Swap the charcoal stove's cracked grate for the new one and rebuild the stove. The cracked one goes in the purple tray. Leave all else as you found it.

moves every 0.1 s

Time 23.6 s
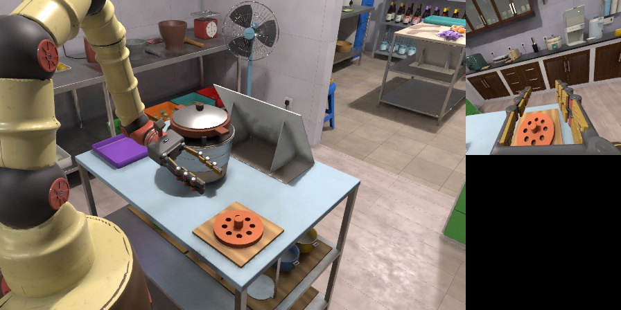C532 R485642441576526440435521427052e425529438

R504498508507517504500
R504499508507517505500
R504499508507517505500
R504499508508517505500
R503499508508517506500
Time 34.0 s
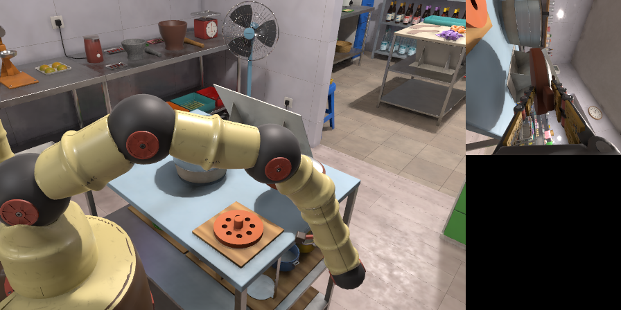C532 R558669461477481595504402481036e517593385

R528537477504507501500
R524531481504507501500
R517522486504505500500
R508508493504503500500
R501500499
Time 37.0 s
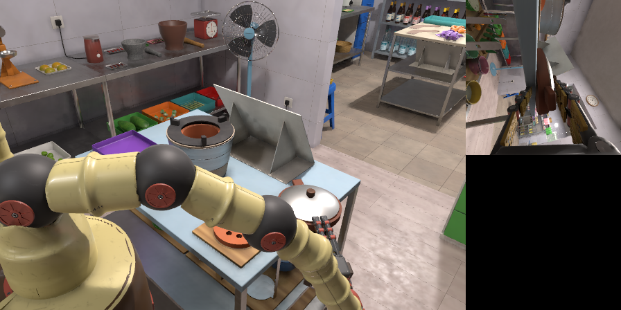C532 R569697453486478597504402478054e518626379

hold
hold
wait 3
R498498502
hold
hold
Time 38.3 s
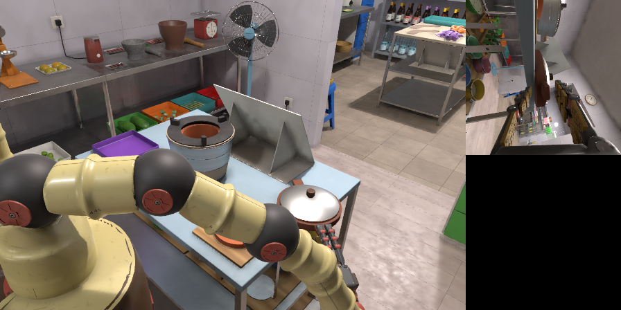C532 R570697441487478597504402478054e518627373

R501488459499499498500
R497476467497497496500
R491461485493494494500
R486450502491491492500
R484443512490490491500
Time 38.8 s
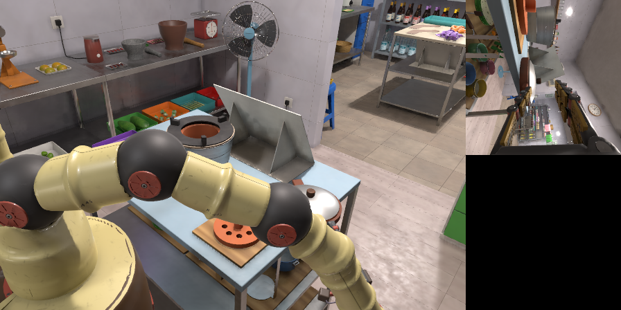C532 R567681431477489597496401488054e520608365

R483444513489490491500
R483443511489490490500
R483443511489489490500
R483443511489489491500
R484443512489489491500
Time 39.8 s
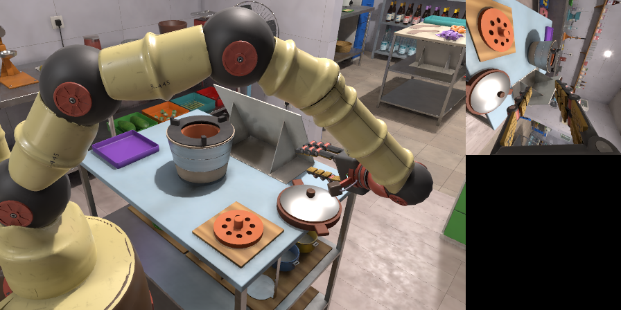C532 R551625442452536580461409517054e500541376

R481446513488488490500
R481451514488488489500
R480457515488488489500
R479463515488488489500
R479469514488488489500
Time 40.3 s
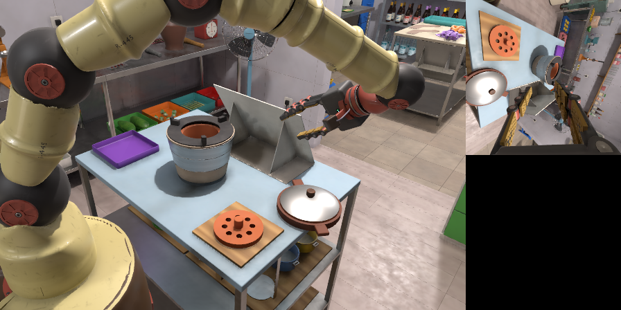C532 R540604448448561560440424525054e483522383

R480476513488488489500
R480481513489488489500
R481486513489488489500
R481489512489488489500
R480493512489488489500
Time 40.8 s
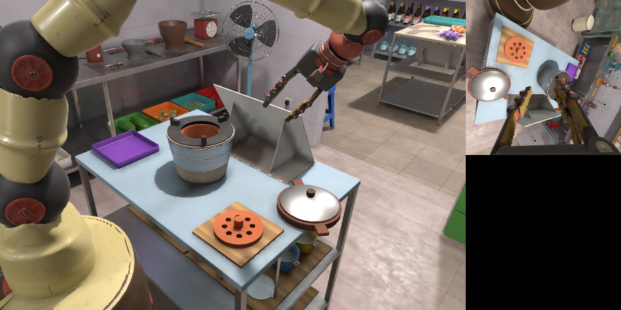C532 R530597455453581535420444523054e471513390

R480496512489488489500
R481498512489488489500
R481498511489488489500
R481499511490487489500
R481498512491487488500
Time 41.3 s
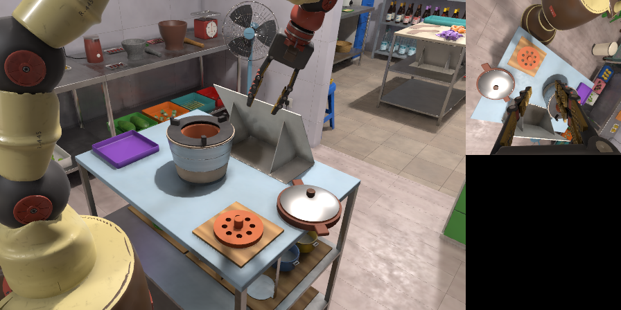C532 R520597461467594509407466512054e459508397

R481498512491487488500
R480498511491487488500
R481499511492487488500
R482498512493487488500
R482498512493486489500
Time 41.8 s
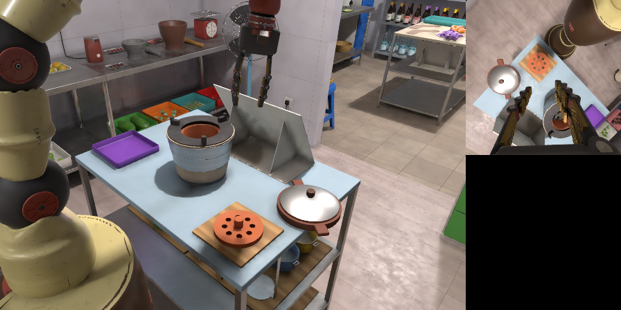C532 R511597468489599490401488492054e447505401

R482498512493486489500
R481498512493486488500
R481498512494486488500
R481497511494486488500
R482499511494485489500
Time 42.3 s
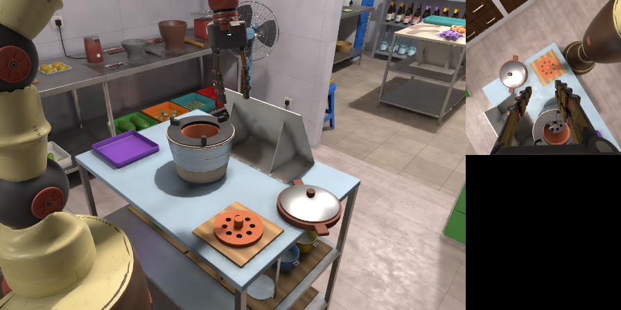C532 R501597474515597479406507467054e437503402

R483500512495485489500
R483502512495485490500
R482504512495485490500
R481505512494484490500
R481507512494484490500
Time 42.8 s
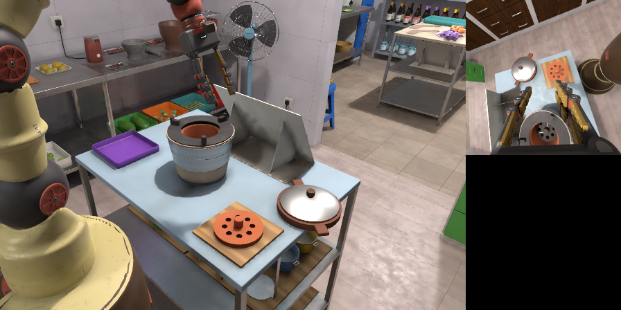C532 R492599481539589478422520441054e429503404

R482509512494484490500
R482511512494484491500
R482512512494484492500
R482514512494484492500
R482516511494483492500
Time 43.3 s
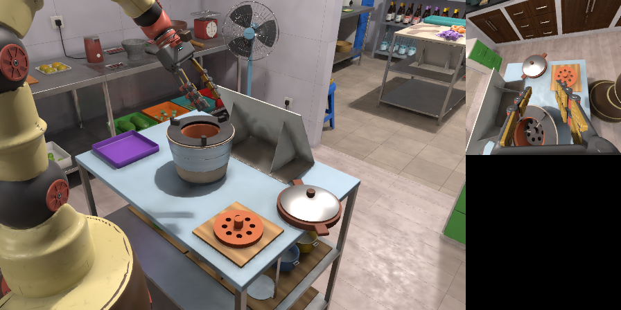C532 R482607488559579483446523419054e423505407

R482517512494483492500
R482518512494483492500
R482520512493483493500
R482521511493483493500
R482522511493483493500
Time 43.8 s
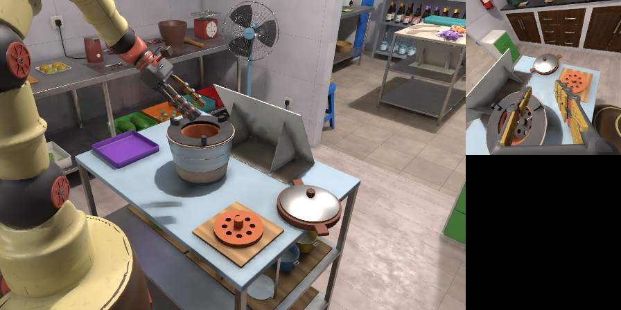C532 R473617495574567494477518404054e417509412

R482523511493483494500
R482523512493483494500
R482524512493483493500
R482524512493483493500
R483523511493484494500
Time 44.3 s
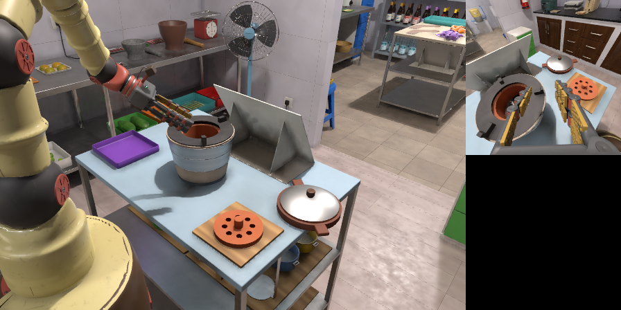C532 R464631502581557510508505400054e412515420

R486518509495487495500
R489514506496490497500
R493507503498494498500
hold
hold
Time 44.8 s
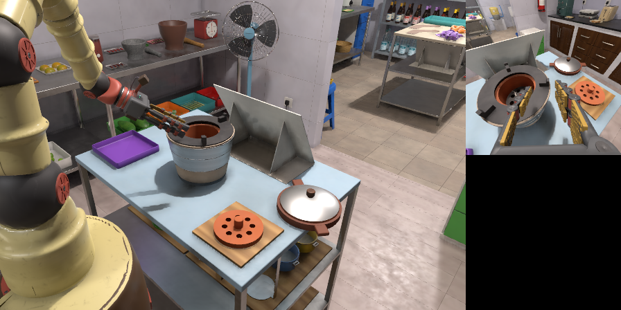C532 R459636504582554517520500402054e409519424

hold
hold
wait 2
R500498498
R501498497
hold
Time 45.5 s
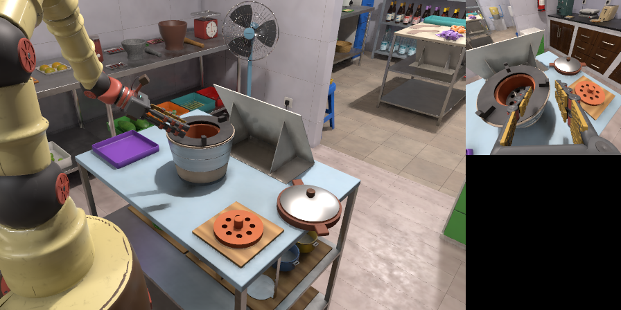C532 R460636504582554517520500402054e409519424

hold
hold
R507503499
R516507499500501500500
R522511499
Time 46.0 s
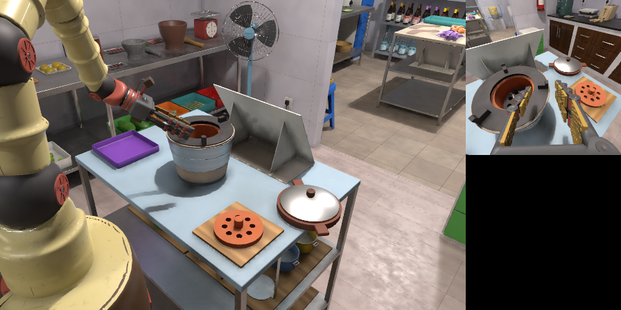C532 R464638504582554516519500402054e411520425

R522512501
R520512501
R519511501
R517510501
R515508501
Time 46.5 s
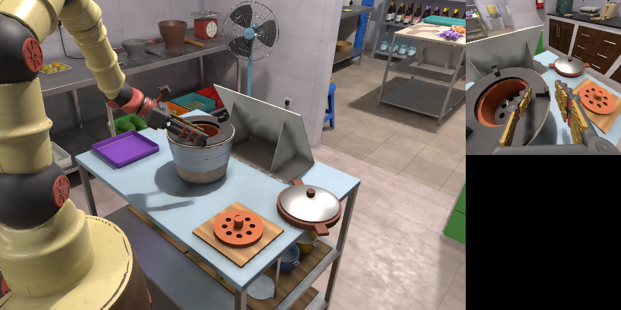C532 R475645506582554516519500402054e416524430

R509504500
hold
hold
hold
hold
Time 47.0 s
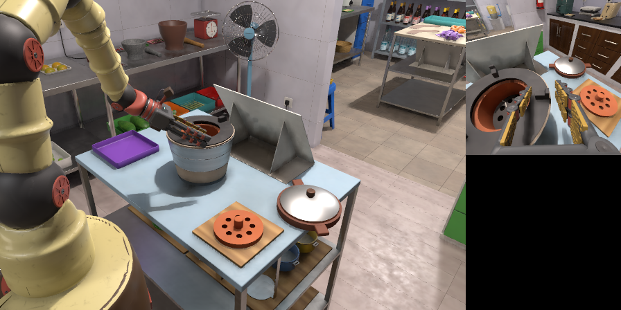C532 R476646506582554516519500402054e417525431

R500498499500500500460
R500498499500500500460
R500497499500500500460
R499497498
R499497498500500500460
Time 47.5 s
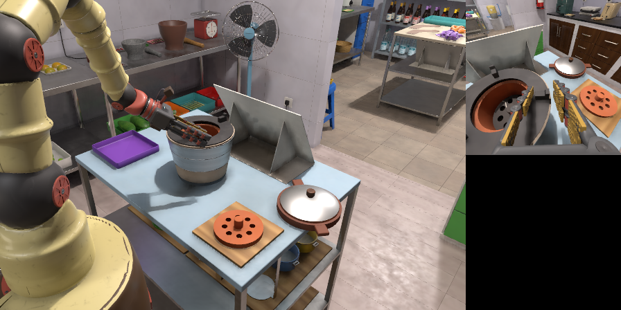C532 R477646506582554516519500402041e417525431

R499498498500500500460
R500498498500500500461
hold
hold
hold
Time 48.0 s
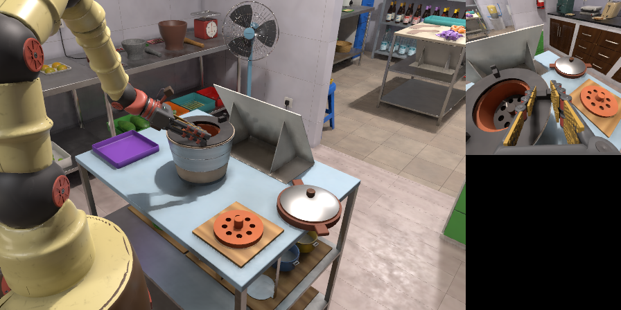C532 R476646507582554517520500402032e417525430

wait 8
R500497498
R499490499495501499500
R499481502490500498500
R498470506486500497500
R498465509483500496500
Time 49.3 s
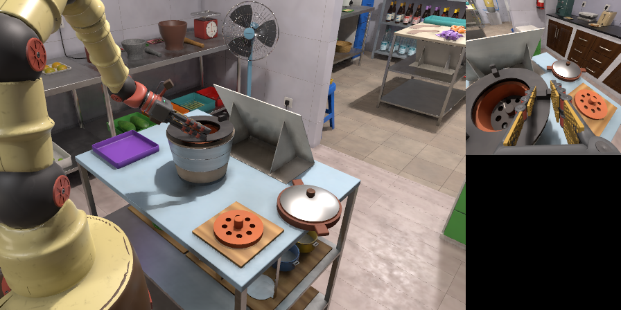C532 R476640508583555510519488403033e416523431

R498462513482500496500
R498463515482499496500
R497463517482499496500
R496464519482499496500
R496466522482499496500
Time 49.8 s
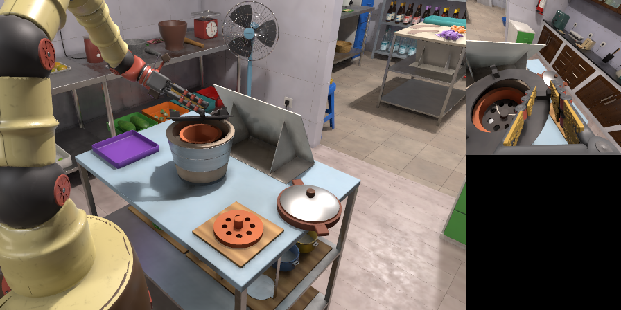C532 R475623516587549491517454413032e414523439

R496468523482499496500
R496470525482499496500
R496472526483499496500
R495474527483499496500
R495476529482499496500
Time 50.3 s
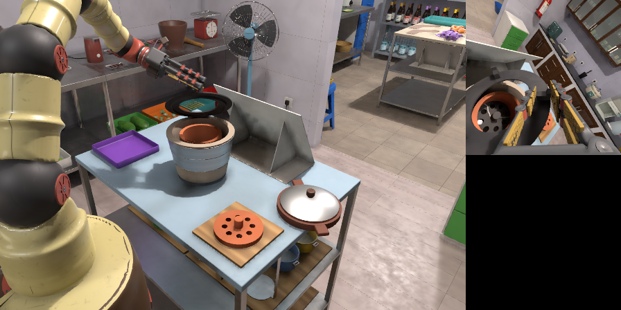C532 R472610529590538476513427433032e412533452

R495478530482499496500
R496479529484498496500
R496474522488498497500
R497467513492499498500
R499463504
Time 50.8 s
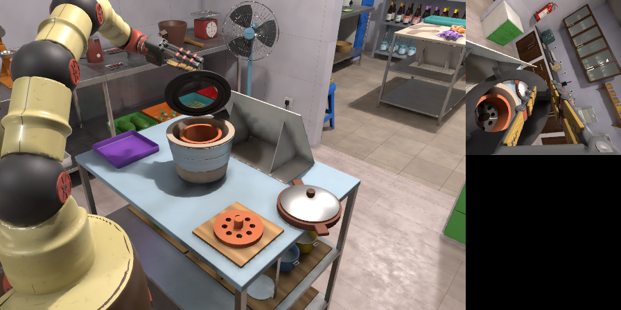C532 R469599543591526468510411456032e410546463

R499465499
R499477497
hold
R499498500
hold
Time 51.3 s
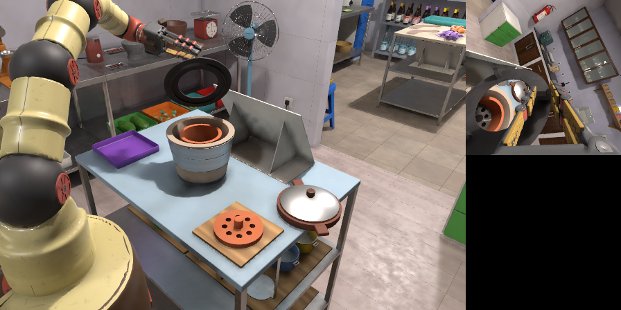C532 R469591543591525468510411456032e410543463

B500500501
R499494497501500499500 B500500509
B500500524
B500500541
B500500555
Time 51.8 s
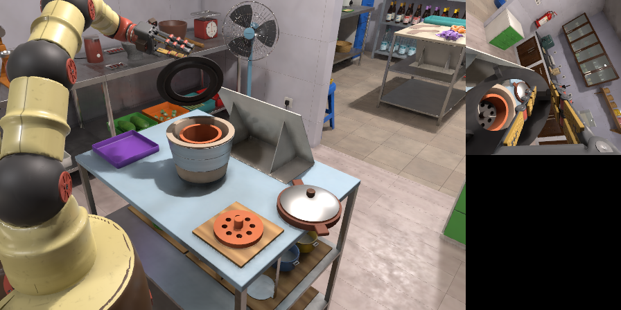C532 R459590547593525474512411457032e404544463

B500500565
B500500570
R500496497 B500500570
B500500564
B500500553
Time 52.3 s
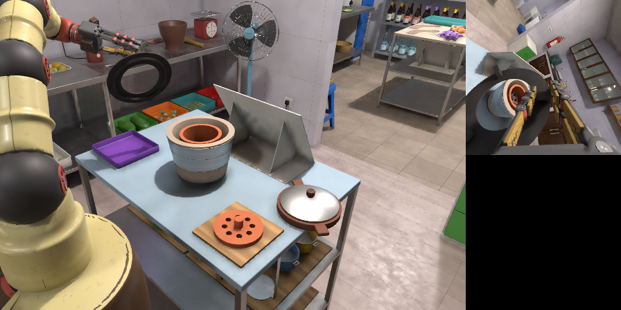C532 R413591554597525497522411461032e381543459

R502496498501500499500 B500500539
R502496498 B500500521
hold
hold
hold
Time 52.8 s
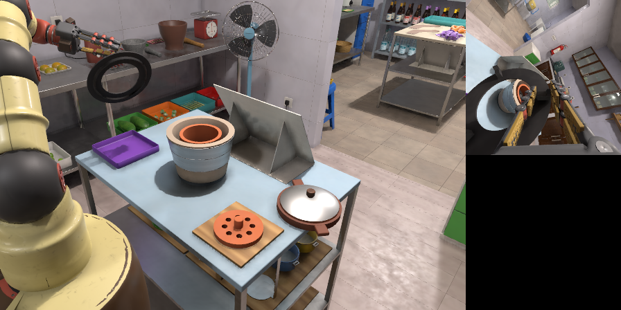C532 R400591554597525504525411462032e374543457

hold
hold
R502505489
R506516481501501500500
R510527472500502501500
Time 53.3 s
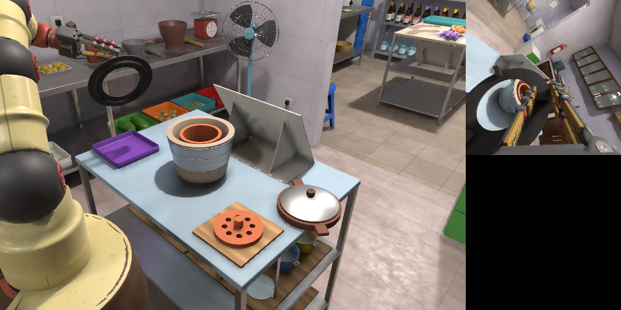C532 R401595550597525505525411461032e375541455

R511531468500503502500
R511536465501503502500
R511536464501503502500
R510536465
R511535465500503502500
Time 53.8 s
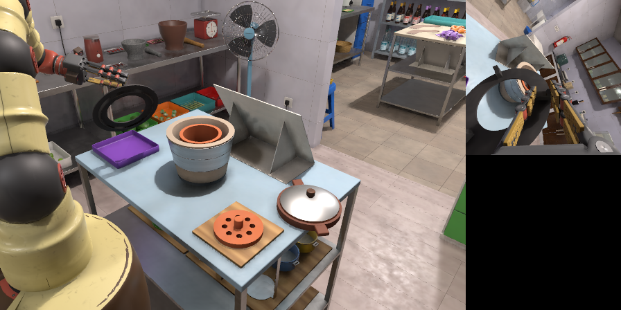C532 R408615534596528502526412460032e377538451

R511535465500503502500
R511534467500503502500
R508527473501502501500
R505518479501502501500
R502507489
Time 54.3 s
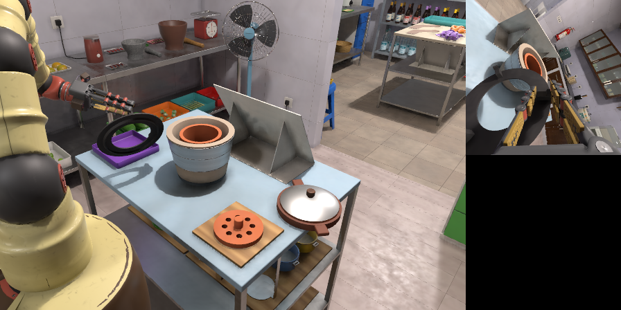C532 R413632520595531498527413459032e378539450

hold
R500496498
hold
hold
hold
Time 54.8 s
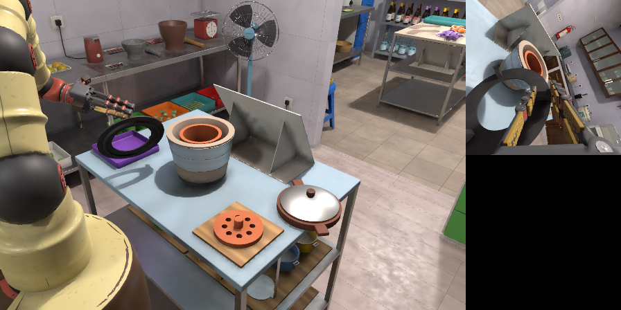C532 R413633519595531498528413459032e379539449

hold
hold
R499496499
hold
hold
R499496498
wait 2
R497507500
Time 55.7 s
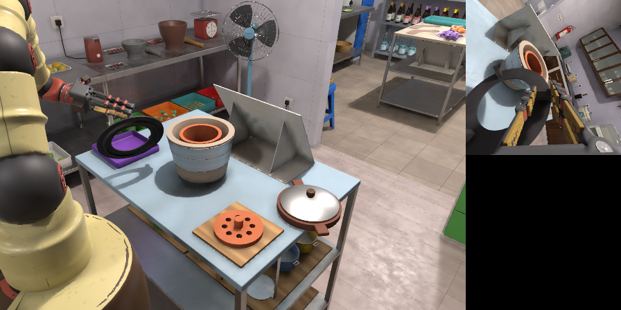C532 R413633519595531498528413459032e378539450

R494518501501501500500
R494524500
R496520499501500500500
R500515495503499502500
R504513490505500503500
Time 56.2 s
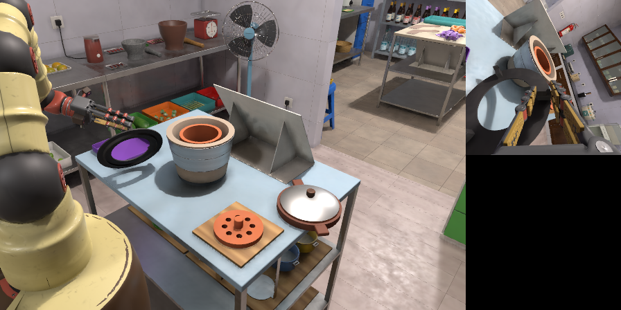C532 R411645519594533498529415457032e376546453

R508511481510500505500
R511511474514500506500
R512511471516500508500
R512513471517501509500
R512516473517502509500
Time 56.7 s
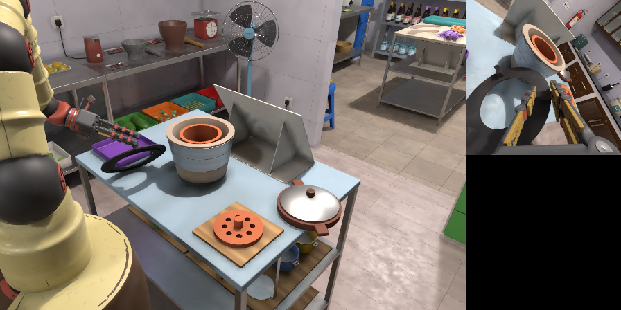C532 R418654507589546509541434437033e381537445

R511519474517502508500
R510522475516501508500
R509524476517500508500
R509526477517500508500
R509526478517501508500
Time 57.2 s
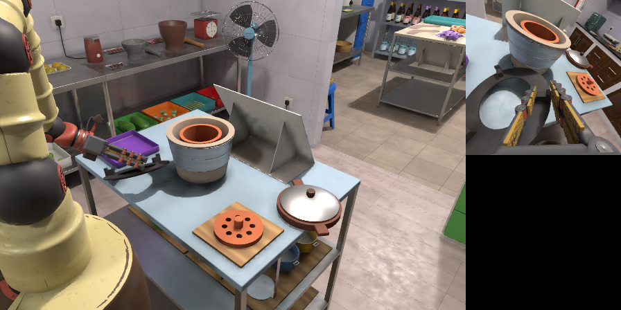C532 R425668496580554525549463421033e385535438

R508525481516501508500
R507523483515501508500
R505518487512501506500
R503514490509501505500
R502512492508500504500
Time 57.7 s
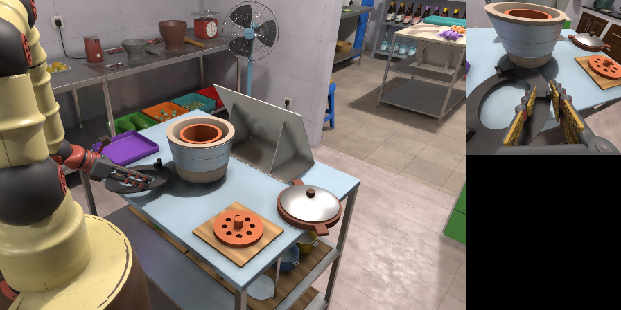C532 R428680490573558537552488415033e388539435

R502512493508500504500
R502512493507500503500
R502511494506500503500
R502511494506500503500
R502510495505500502500
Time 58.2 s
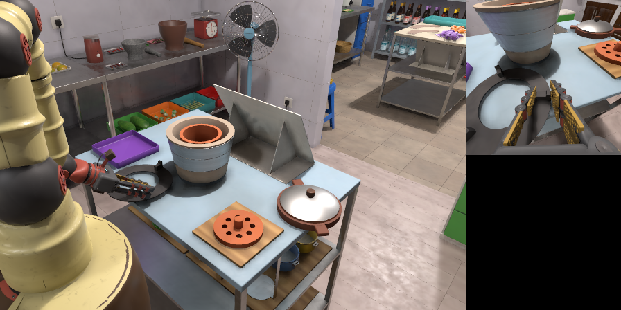C532 R429687488569557545552504415033e389545435

R501506496503500501500
hold
hold
R501501497499501501514
hold
hold
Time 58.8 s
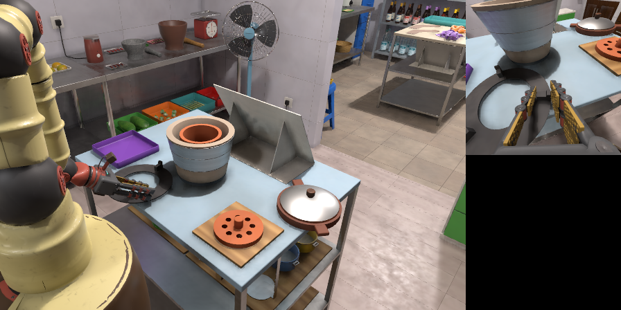C532 R429688487568557546552505415033e390547435

hold
hold
R500498498500500500500
hold
hold
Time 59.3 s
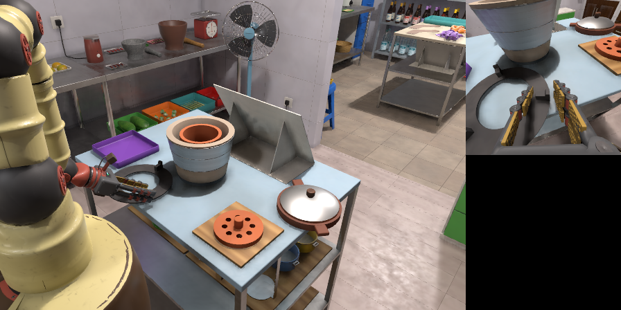C532 R429689487568557545552505415047e390547435

hold
hold
R491491494
R481482488
R476472486500500501500
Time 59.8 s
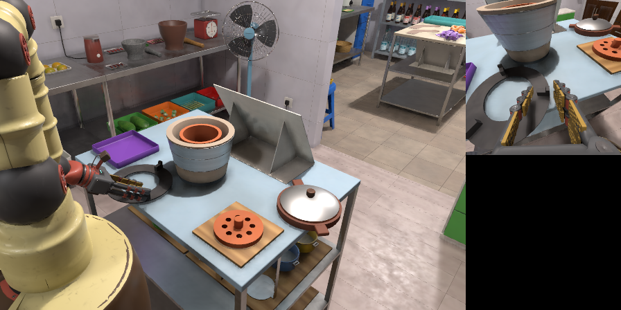C532 R424684484568557545552505415047e387544432

R479465488499501502500
R494459502497502505500
R510456516496503508500
R521454525496504509500
R522454526496504509500
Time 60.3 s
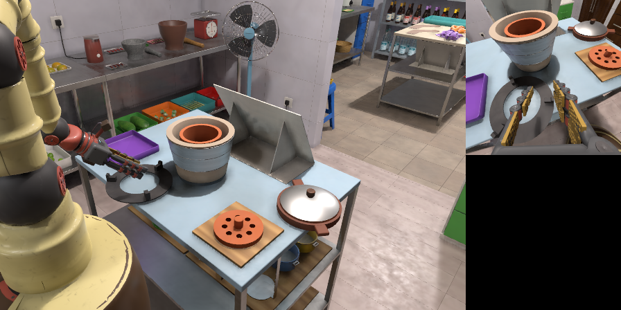C532 R426663490563568539548506413047e395524421

R521454526496504509500
R521455526496504509500
R523458529495504510500
R526462532495504511500
R529467535495504512500
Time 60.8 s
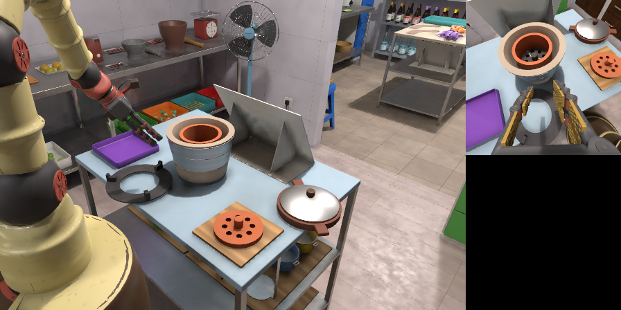C532 R438643506551582528541506409047e408508417

R531471536494505513500
R532477537494505513500
R533482539494505514500
R533487539493505514500
R532490538494505514500
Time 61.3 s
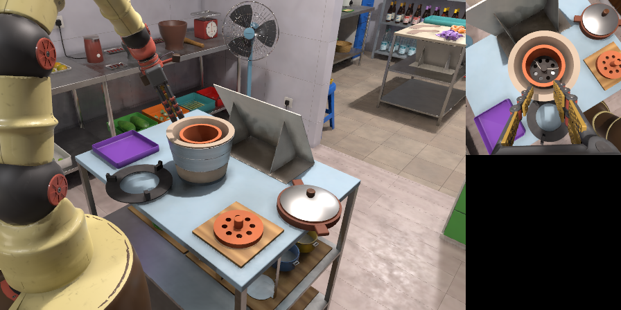C532 R454633527530595511531502405047e420509429

R527495531495504512500
R521497523497503508500
R510498511499501504500
hold
hold
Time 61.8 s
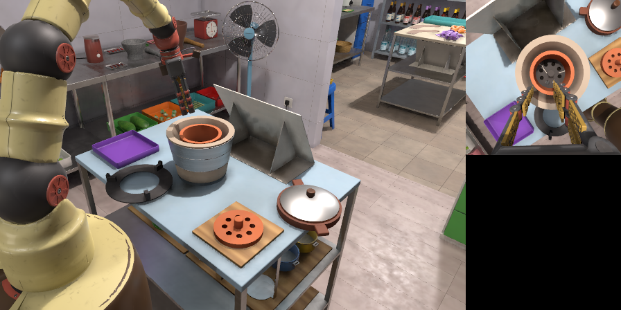C532 R460633536520598506527500404047e427516440

hold
R501499499
hold
hold
hold
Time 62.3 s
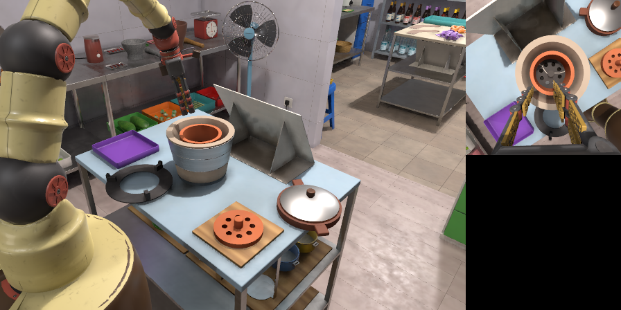C532 R461633536520598506527500404047e427516440

R506498507500500500477
R513499518
R519502525
R519507525
R514515517
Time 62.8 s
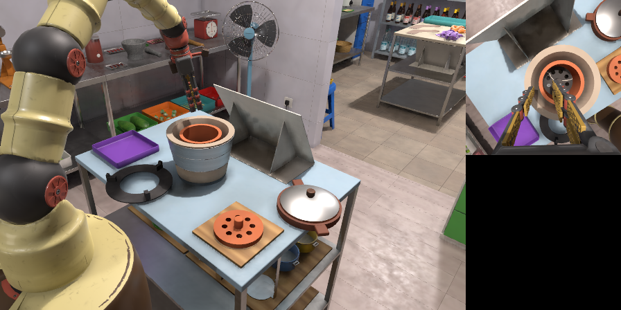C532 R468636547520598505527499404039e431524448

R507524508
R502526500
R500526498
R500524497
R500524497
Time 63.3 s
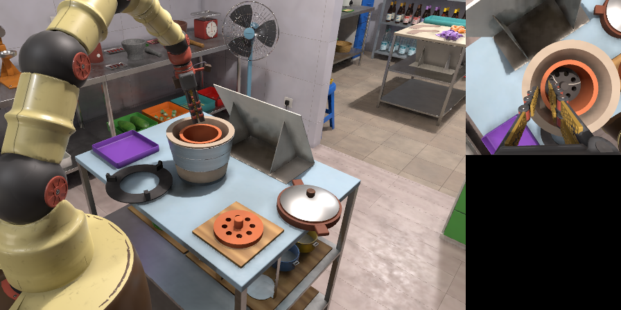C532 R469650548520598505527500404024e433531453

R500523498
R500523498
R500522497
R500519497
R500510498
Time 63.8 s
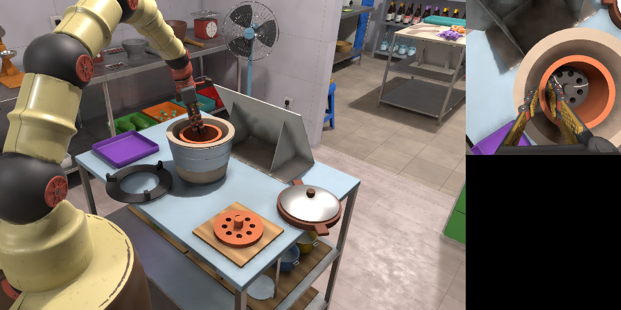C532 R469661548520598506527500404023e434536457

R500503498
hold
hold
hold
hold
R500499499500500500476
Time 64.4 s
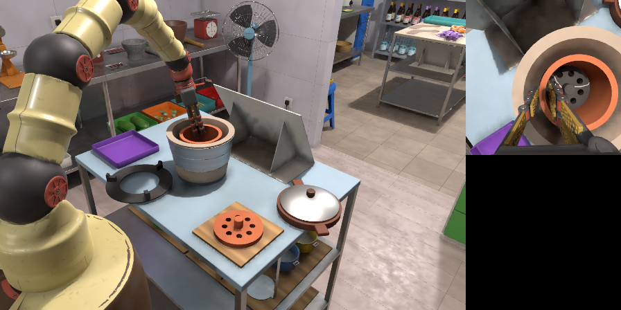C532 R469662548520598506527500404023e434537457

hold
hold
hold
hold
R500498499
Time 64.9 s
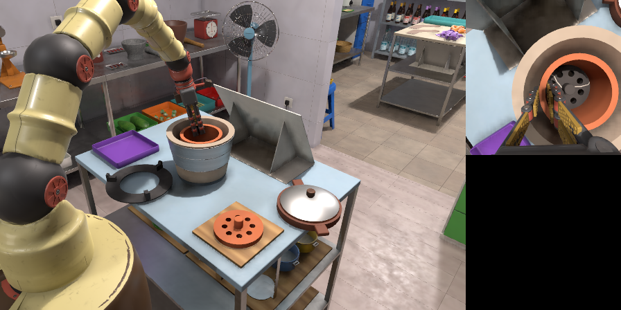C532 R469662548520598506527500404015e434537457

hold
hold
R500491499
R500478499
R500462498
